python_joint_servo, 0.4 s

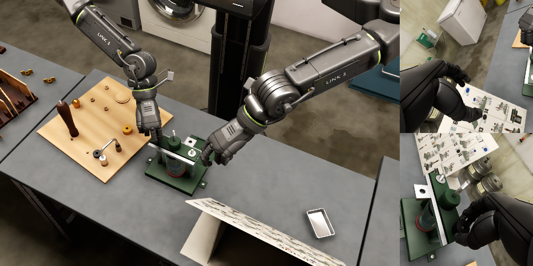R joints 83 32 -111 108 42 -44 60, 489 -19 174, 1 0 -100, 77 64 0, 19, tips 14 22 104, 20 54 106, 5 53 105, -9 36 47, -18 35 43. L joints 114 54 -123 101 99 -37 3, 558 204 321, 0 0 -100, -76 64 0, 50, tips 12 -8 104, 20 -70 106, 5 -71 105, -8 -34 56, -18 -33 50. Torso joints 806. Base. Camera 964 340 985, -53 -25 -81, -45 89 2
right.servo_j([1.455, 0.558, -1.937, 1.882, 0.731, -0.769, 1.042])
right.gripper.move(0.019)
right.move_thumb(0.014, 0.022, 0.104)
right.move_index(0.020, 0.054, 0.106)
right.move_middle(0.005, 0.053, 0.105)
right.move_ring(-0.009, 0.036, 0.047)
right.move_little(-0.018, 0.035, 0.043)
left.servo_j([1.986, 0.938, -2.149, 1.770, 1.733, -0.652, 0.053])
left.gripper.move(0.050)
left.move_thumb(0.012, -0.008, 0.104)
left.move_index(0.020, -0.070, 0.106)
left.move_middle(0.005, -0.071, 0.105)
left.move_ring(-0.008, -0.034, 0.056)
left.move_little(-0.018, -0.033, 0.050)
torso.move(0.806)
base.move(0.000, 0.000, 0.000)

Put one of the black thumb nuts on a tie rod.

right.servo_j([1.372, 0.501, -1.856, 1.917, 0.588, -1.113, 1.438])
right.gripper.move(0.004)
right.move_thumb(0.016, 0.041, 0.098)
right.move_index(0.018, 0.044, 0.102)
right.move_middle(0.005, 0.045, 0.102)
left.servo_j([1.985, 0.938, -2.148, 1.767, 1.736, -0.653, 0.050])
left.move_thumb(0.013, -0.008, 0.104)
left.move_little(-0.017, -0.032, 0.049)
